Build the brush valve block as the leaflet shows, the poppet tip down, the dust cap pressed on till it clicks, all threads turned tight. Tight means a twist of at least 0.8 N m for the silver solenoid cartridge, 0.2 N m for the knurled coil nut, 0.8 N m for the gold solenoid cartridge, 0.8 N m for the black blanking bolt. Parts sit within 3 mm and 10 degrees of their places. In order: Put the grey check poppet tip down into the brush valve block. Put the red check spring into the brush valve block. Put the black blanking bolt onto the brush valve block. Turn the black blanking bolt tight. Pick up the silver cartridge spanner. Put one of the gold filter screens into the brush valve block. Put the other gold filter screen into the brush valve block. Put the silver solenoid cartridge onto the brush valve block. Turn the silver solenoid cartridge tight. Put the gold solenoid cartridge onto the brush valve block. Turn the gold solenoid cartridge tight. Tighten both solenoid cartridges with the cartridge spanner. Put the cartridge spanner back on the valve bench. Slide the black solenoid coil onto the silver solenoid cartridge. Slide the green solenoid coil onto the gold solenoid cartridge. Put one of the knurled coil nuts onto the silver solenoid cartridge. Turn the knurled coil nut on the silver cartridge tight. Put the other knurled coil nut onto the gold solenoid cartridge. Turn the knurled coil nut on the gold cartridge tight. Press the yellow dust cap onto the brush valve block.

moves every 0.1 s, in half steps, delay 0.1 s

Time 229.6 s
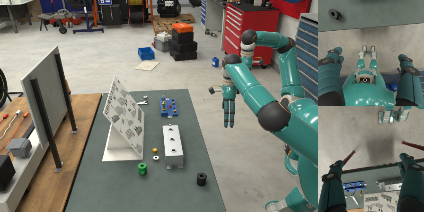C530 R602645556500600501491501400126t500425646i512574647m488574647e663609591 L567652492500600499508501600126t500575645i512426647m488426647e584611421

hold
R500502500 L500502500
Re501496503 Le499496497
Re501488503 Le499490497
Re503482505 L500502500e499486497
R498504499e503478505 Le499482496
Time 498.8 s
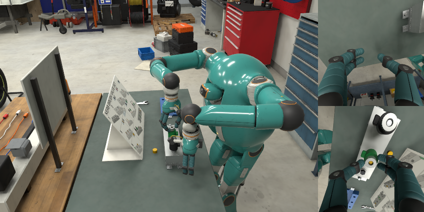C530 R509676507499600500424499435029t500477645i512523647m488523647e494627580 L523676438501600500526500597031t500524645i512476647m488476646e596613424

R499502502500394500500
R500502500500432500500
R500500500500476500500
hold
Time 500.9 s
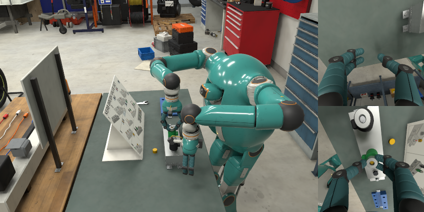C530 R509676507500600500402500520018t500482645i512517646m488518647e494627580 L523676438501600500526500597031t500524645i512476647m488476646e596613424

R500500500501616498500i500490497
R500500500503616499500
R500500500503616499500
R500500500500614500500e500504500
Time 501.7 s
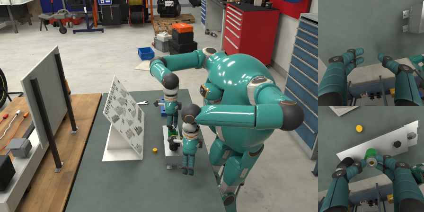C530 R508676507501600499537500593018t500482645i512516646m488517646e494626580 L523676438501600500526500597031t500524645i512476647m488476646e596613424

R499500502500616500500
R499500502500616500500
R499500502503616499500
R501500503503616499500
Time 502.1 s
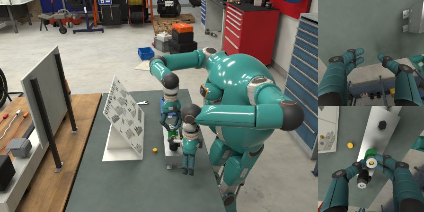C530 R508676507500600499598500522018t500482645i512516646m488517646e494625581 L523676438501600500526500597031t500524645i512476647m488476646e596613424

R501500503501616498500e499502502
R501500503500616500500
R501500503500616500500
R502500501501608498500
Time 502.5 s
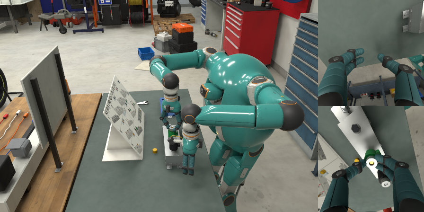C530 R508676507499600499579500439018t500482645i512516646m488517646e494624581 L523676438501600500526500597031t500524645i512476647m488476646e596612424

R502500501501568498500
hold
hold
R500500500500500500500
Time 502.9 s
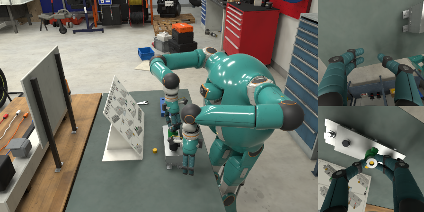C530 R508676508500600499549500413018t500482645i512516646m488517646e494624581 L523676438501600500526500597031t500524645i512476647m488476646e596612424

Rt500510497i500493498m500493498
Rt500503499i500498499m500498499
R500500500500496500500t500499500i500501500m500501500
R500500500500478500500t500498500i500502500m500502500
R500500500500454500500t500497500i500503500m500503500
R500500500500422500500t500497500i500503500m500503500
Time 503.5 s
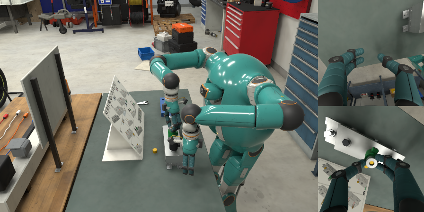C530 R508676508500600499559500419022t500480645i512518647m488519647e494624581 L523676438501600500526500597031t500524645i512476647m488476646e596612424

R498500499497396501500i500503500
R499500497497386501500i500503500
R499500497499386502500t500499500m500501500
R501500498500386500500
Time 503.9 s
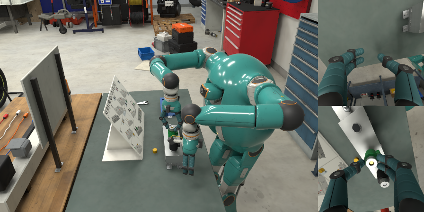C530 R508676507500600499596500472027t500477645i512521647m488522647e494625581 L523676438501600500526500597031t500524645i512476647m488476646e596612424

R501500498500384500500
R501500498497384501500
R501498498497384501500
R503498499499384502500
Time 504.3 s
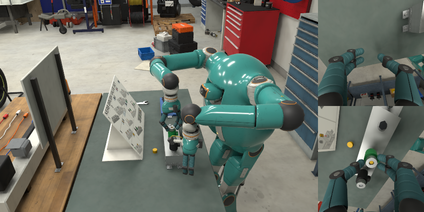C530 R508676507501600499584500555029t500477645i512523647m488522647e494625581 L523676438501600500526500597031t500524645i512476647m488476646e596612424

R503500499499384502500
R503500499500384500500
R502500501500384500500
R502500501497384501500
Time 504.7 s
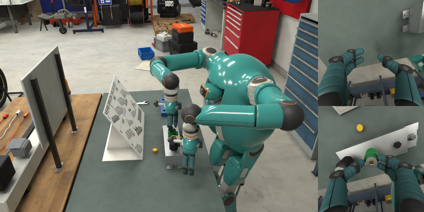C530 R509676507501600500512500599029t500477645i512523647m488522647e494626580 L523676438501600500526500597031t500524645i512476647m488476646e596612424

R502500501497386501500
R499500502500384500500
R501500503500384500500
R502500501497384501500
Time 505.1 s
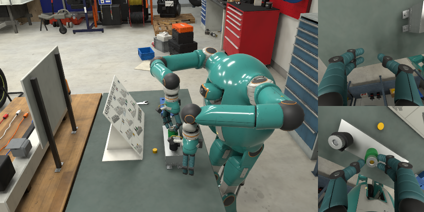C530 R509676507500600501425500566029t500477645i512523647m488522647e494626580 L523676438501600500526500597031t500524645i512476647m488476646e596612424

R499500502497384501500
R499500502500384500500
R499500502500384500500
R499500502498384499500
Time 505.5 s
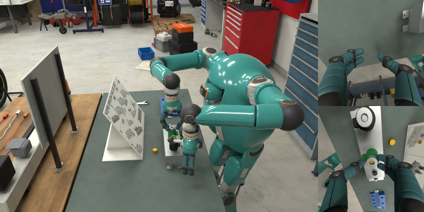C530 R509676507500600501401500485029t500477645i512523647m488522647e494627580 L523676438501600500526500597031t500524645i512476647m488476646e596612424

R499500502497384501500
R499500502499384502500
R499500502500394500500
R500500500500432500500
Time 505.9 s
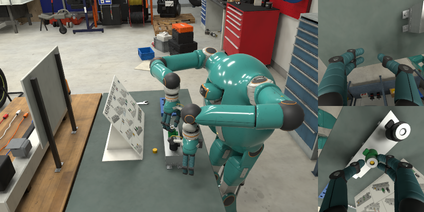C530 R509676508499600500448500415029t500477645i512523647m488522647e494627580 L523676438501600500526500597031t500524645i512476647m488476646e596612424

hold
hold
hold
Rt500508500i500491500m500491500
Rt500502499i500498499m500498499
